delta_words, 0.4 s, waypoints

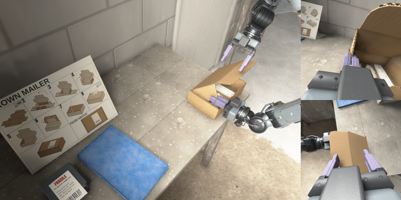R 366 612 775, -42 82 -39, -72 -4 69, 77. L 299 736 689, -73 6 68, 68 -2 74, 6. Base. Camera 1630, 2 74 67, 100 -3 0

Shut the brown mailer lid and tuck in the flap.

R right 7 down 44 near 7 tipnear 2 tipright 2 open 1 L up 2 away 1 close 6 B500500500
